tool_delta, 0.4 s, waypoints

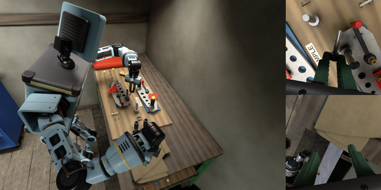R 83 699 325, 0 100 0, 45 0 89, 52. L -20 731 856, -5 99 -13, -94 0 33, 14. Base. Camera 903, 6 67 74, 100 -9 0

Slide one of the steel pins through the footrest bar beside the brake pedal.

R500500501500500500500 L442486542489500578486 B500500500
